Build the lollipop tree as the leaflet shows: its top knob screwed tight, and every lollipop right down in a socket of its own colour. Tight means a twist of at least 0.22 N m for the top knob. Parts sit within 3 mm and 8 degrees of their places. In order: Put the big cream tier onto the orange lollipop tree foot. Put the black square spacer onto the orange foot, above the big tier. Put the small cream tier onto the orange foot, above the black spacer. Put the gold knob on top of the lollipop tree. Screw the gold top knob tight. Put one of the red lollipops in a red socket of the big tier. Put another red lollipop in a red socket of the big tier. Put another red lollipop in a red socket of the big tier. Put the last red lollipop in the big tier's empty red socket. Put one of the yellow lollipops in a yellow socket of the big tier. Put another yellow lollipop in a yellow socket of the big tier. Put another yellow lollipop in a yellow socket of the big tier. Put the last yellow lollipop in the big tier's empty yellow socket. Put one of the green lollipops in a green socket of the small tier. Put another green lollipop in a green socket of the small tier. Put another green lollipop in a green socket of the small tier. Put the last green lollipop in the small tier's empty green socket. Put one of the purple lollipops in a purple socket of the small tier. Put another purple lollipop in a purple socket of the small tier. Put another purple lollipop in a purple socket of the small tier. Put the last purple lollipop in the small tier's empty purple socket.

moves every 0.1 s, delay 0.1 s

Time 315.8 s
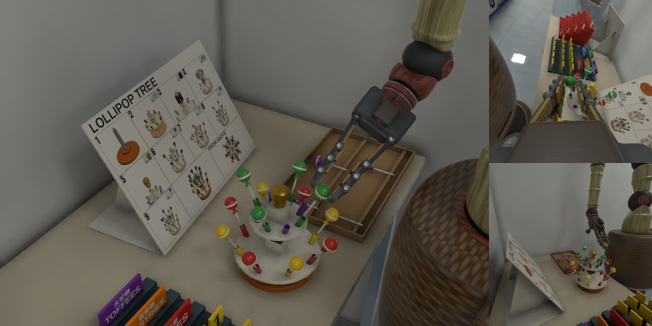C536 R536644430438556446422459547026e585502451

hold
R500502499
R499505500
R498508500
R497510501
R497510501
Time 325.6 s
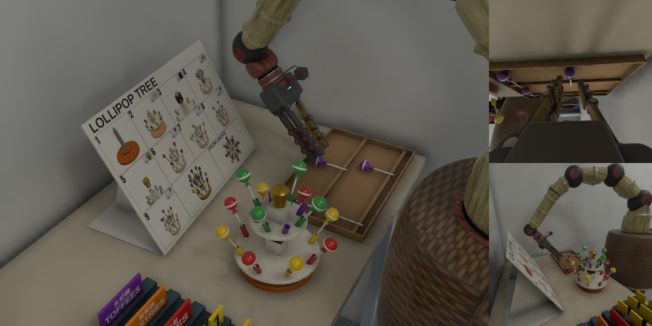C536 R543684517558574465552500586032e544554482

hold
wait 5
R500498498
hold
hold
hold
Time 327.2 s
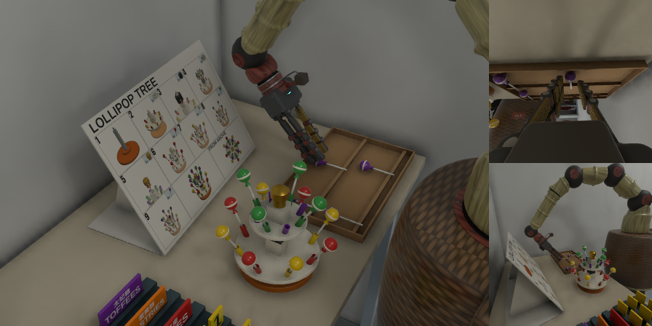C536 R543687516559574468548500588032e543556482

R501504499
hold
hold
hold
R500498499500500500490
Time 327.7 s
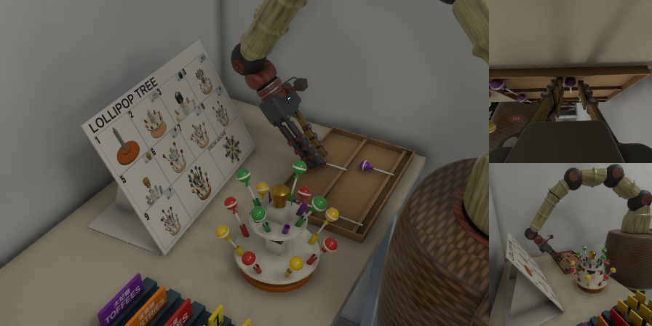C536 R543690517559574469547500588032e543558482

hold
hold
hold
hold
hold
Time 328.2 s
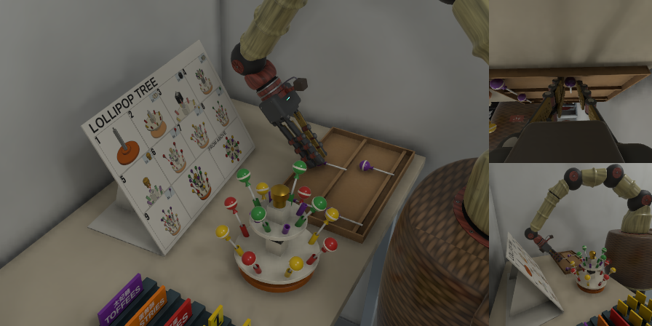C536 R543690517559574468547500588027e543558482

hold
R500498499500500500494
hold
hold
hold
R501489498
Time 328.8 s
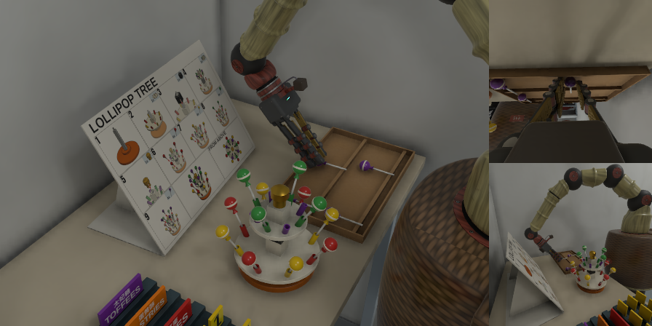C536 R543690517559574468547500588026e543558482

R501479498
R499471497502503498500
R499468493503506495500
R497468487504509491500
R496470481505512488500
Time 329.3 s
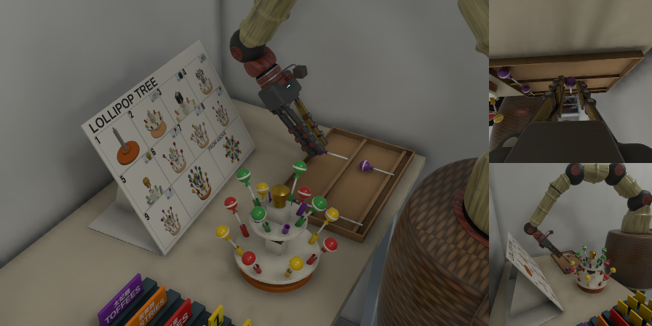C536 R543679515560573468551496586026e544550480

R496473478506514487500
R498475478506514487500
R500477478506514487500
R500479479506514487500
R500481481506514487500
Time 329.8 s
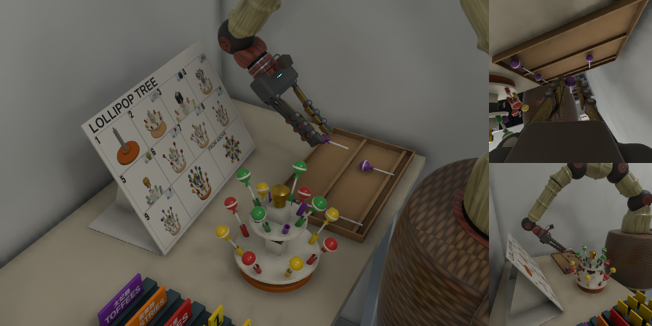C536 R541666505567564461566474570026e541545475

R501482481506514487500
R501483481506514488500
R501484482506514488500
R502485483505515488500
R502485483505515487500
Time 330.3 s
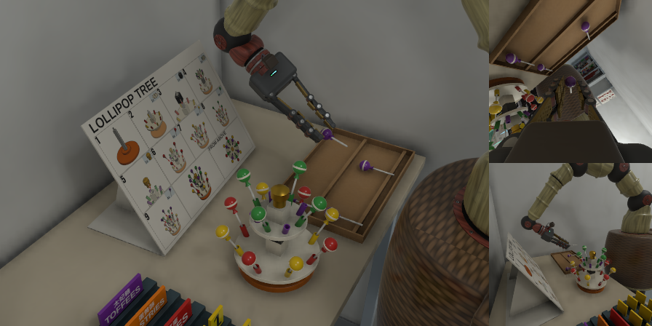C536 R541657495569554451572450548026e540543473

R502486484506514487500
R502486484506514488500
R502487484506514488500
R502487484506514488500
R502488485506515488500
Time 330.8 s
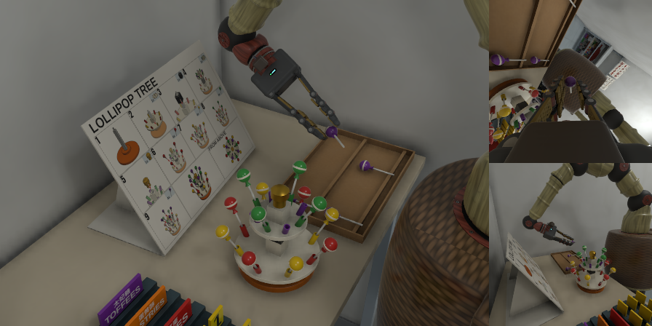C536 R542650487566544439568430522026e542541474

R502488485506515488500
R502489485505514488500
R502489485505514488500
R502490486506514488500
R502490486506514488500
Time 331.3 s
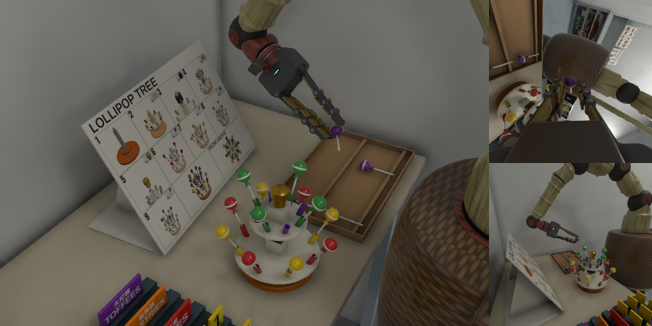C536 R543645479557538427553415497026e545539474

R502491486506514488500
R501491486506515488500
R502491486506515487500
R502491486506514488500
R501492486506514488500
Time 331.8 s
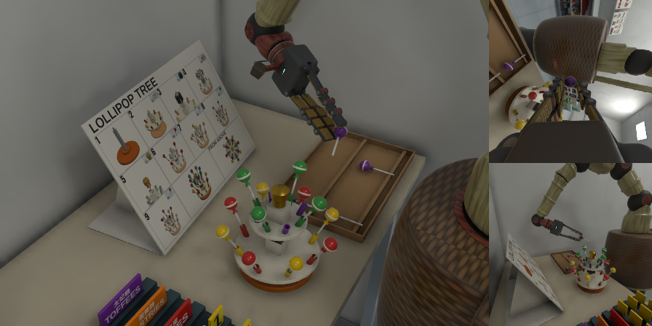C536 R543641472545535418528407476026e550534474

R500493486506514488500
R501493486506514488500
R501493486506514488500
R500494486506515488500
R500494486505515488500
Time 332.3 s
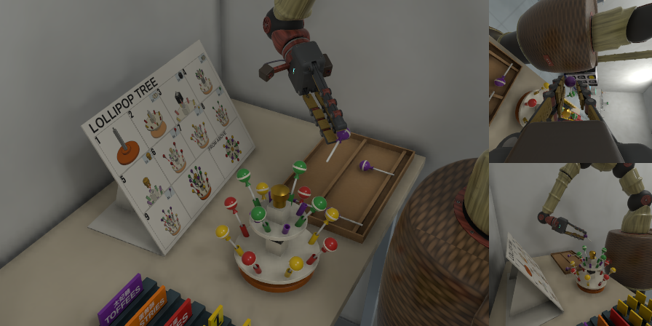C536 R543638465531536412499408461026e556528472

R499495487506514488500e510492494
R499496487506514488500e510491493
R498496486506514488500e509490493
R498496486506514488500e508489493
R497498487506514488500e508490492
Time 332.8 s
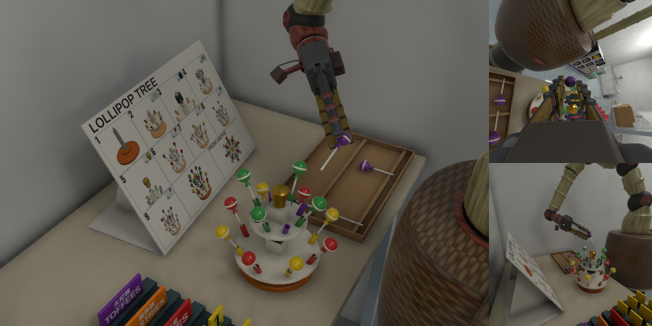C536 R543636458516541410468416456026e562521468

R497499487506514488500
R497499488506514487500
R496500488506514487500
R496502489506514488500
R495503489506514488500
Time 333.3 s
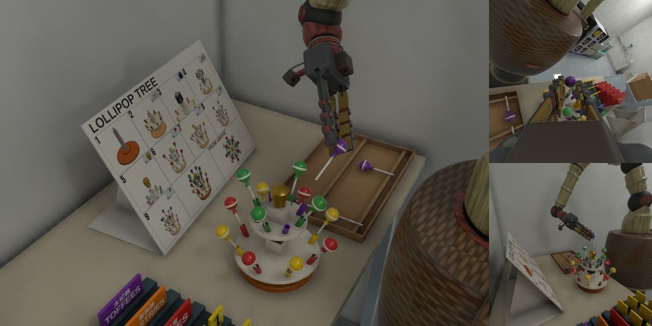C536 R541636452504548412439432460026e566514462

R495503490506514488500
R495504491506514488500
R496506493505514488500
R496507495505512489500
R495510497504508493500
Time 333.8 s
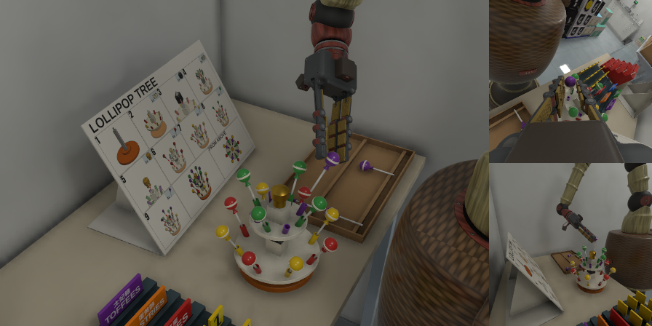C536 R538639447494557418417452473026e569509457

R494512498502504497500
R496508499
hold
hold
R502498498
